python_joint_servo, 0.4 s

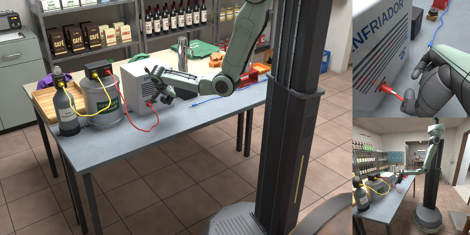R joints 49 10 82 -31 -81 124, 351 -482 100, 36 -35 -87, -91 -34 -24, 13, tips 22 33 128, 23 79 130, 8 52 89, -13 48 79. Torso joints 822. Base. Camera 757 1101 947, -26 -82 -50, -94 33 -4
arm.servo_j([0.860, 0.182, 1.431, -0.542, -1.409, 2.164])
arm.gripper.move(0.013)
arm.move_thumb(0.022, 0.033, 0.128)
arm.move_index(0.023, 0.079, 0.130)
arm.move_middle(0.008, 0.052, 0.089)
arm.move_ring(-0.013, 0.048, 0.079)
torso.move(0.822)
base.move(0.000, 0.000, 0.000)

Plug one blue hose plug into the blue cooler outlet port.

arm.servo_j([1.083, 0.001, 1.641, -0.423, -1.150, 1.630])
arm.move_index(0.023, 0.079, 0.131)
